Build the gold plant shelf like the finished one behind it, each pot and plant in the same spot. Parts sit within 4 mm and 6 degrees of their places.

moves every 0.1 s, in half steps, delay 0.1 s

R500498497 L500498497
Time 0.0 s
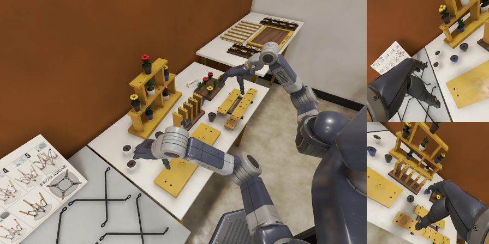C548 R554638434500600500417500555096t515488623i521606624m504606625r487607622l472604602e633638410 L467645340500600500583500445096t515512623i521394624m504394625r487393622l472396602e545642326

Lm500502500
Li498500500m500519499r500511501l500502501
L502500497i496500500m500544485r500542494l502524507
R502498497 Li495500500m501555462r502563467l506554496
Lm502541456r503551448l507561468
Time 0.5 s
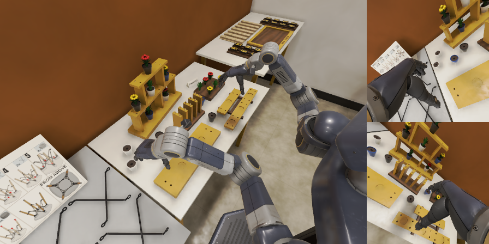C548 R554638434500600500417500555096t515488623i521606624m504606625r487607622l472604602e633638410 L467645340500600500583500445091t515512623i519394624m504416623r487410622l472402605e545642326

Li498500500m502518469l505539455
Lm501504487l501511465
Lm500501494l500499484
Lm500500496r500499495l500499494
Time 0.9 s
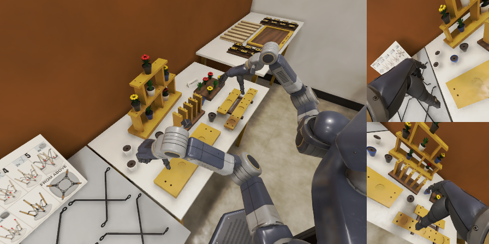C548 R554638434500600500417500555096t515488623i521606624m504606625r487607622l472604602e633638410 L467645340500600500583500445071t515512623i515395624m506456578r490461571l478462564e545642326

Rm500498500 Lm500500497
Ri498500500m500481499r500489501l500498501
Ri496500500m500456485r500458494l502476507
Ri495500500m502445462r502437467l506446496
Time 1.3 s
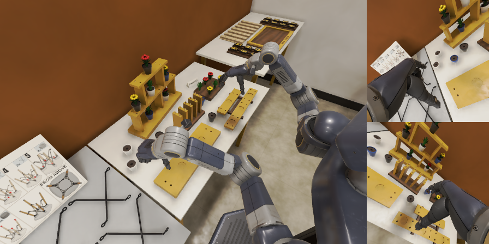C548 R554638434500600500417500555096t515488623i520606624m504594625r487599622l472602603e633638410 L467645340500600500583500445072t515512623i515394624m506456575r490460566l478461560e545642326

Rm502459456r503449447l507439468
Ri498500500m502482469r502477457l505461455
Rl501489465
Rm500499494r500500496l500500486
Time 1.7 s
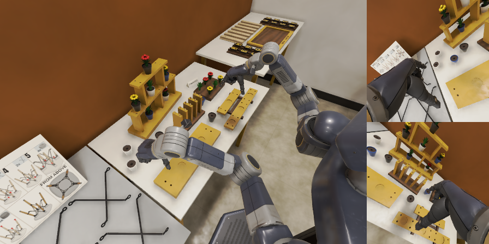C548 R554638434500600500417500555071t515488623i516605624m506544580r490539572l479537570e633638410 L467645340500600500583500445072t515512623i515394624m506456575r490460566l478461560e545642326

Rm500500495r500500498l501500497
Rr500500498l501500498 B501496500
Rr500500498 B503487500
Rr500500498 B507475500
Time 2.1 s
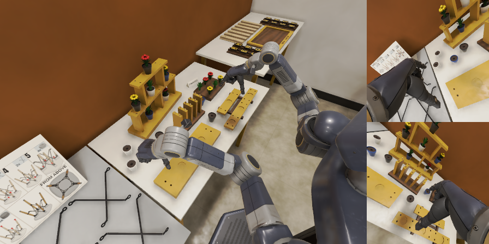C548 R554638434500600500417500555071t515488623i515605624m506543574r490539569l479538563e633638411 L467645340500600500583500445072t515512623i515394624m506456575r490460566l478461560e546642327

Rr500500498l500500498 B510463500
B512453500
B514447500
Rr500501499l500501499 B515445500
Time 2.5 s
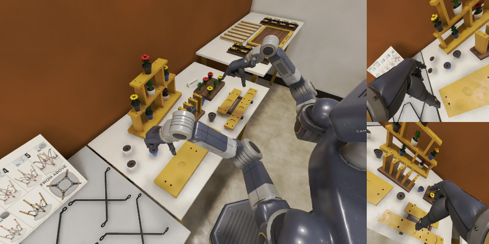C548 R560638452500600500417500555071t515488623i515605624m506543574r490539567l479538560e638638425 L473645358500600500583500445072t515512623i515394624m506456575r490460566l478461560e551642342

B514447500
B513451500
B511458500
B508467500
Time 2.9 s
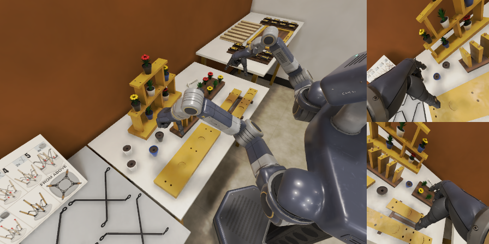C548 R568639475500600500417500555071t515488623i515605624m506543574r490540566l479539559e646638448 L481645381500600500583500445072t515512623i515394624m506456575r490460566l478461560e558642365

B505478500
B503490500
hold
hold
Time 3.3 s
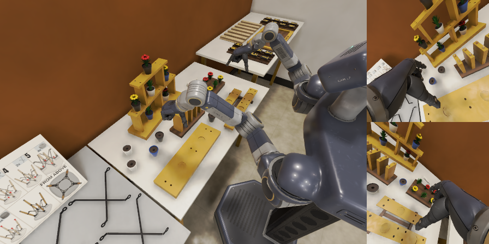C548 R570638483500600499417500555071t515488623i515605624m506543574r490540566l479539559e650638458 L484645389500600500583500445072t515512623i515394624m506456575r490460566l478461560e562642375

hold
hold
hold
hold
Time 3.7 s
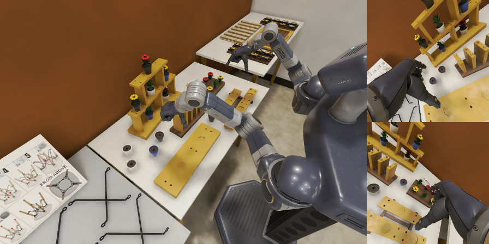C548 R570638482500600500416500555071t515488623i515605624m506543574r490540566l479539559e649638458 L483645388500600500583500445072t515512623i515394624m506456575r490460566l478461560e562642374

hold
hold
L500498497
L499492502502500501500
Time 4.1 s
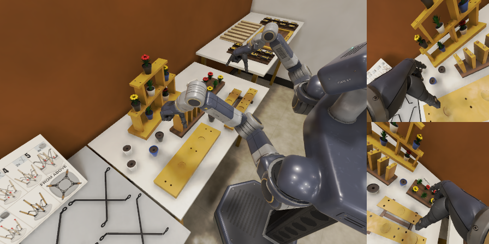C548 R570638482500600500417500555071t515488623i515605624m506543574r490540566l479539559e649638458 L483645388500600500583500445072t515512623i515394624m506456575r490460566l478461560e562642375

L494480508506500505500e490500500
L489466514510502510500e481504498
L487452520513502513500e472502496
L485438526516502515500e470498497
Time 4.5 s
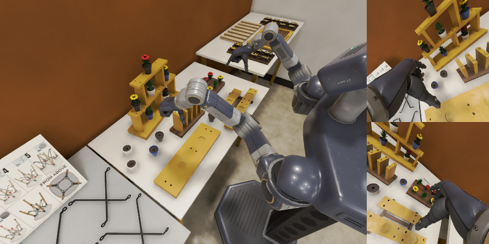C548 R570638482500600500417500555071t515488623i515605624m506543574r490540566l479539559e649638458 L481639391495600505583507444072t515512623i515394624m506456575r490460566l478461560e560642375

L486428532519504517500e461498495
L489420537520506520500e453502492
L494414541520508520500e450504489
L500414546520510520500e449500488
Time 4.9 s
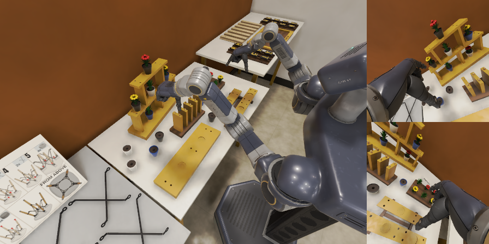C548 R570638482500600500417500555071t515488623i515605624m506543574r490540566l479539559e649638458 L478623400482597518579525444072t515512623i515394624m506456575r490460566l478461560e551642373

L509418547517514521500e442500483
L518426549515516519500e436502478
L524440551511516516500e434500474
L528458552506518512500e436498471
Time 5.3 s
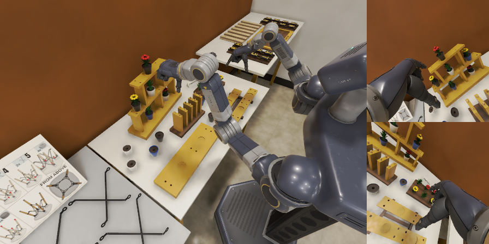C548 R570638482500600500417500555071t515488623i515605624m506543574r490540566l479539559e649638458 L480606412471590531568543440072t515512623i515394624m506456575r490460566l478461560e539642370

R501498498 L531478552501518508500e437498467
L531500549498518503500e434498462
L527522544493516500500e438498460
L522542537489514494500e442496458
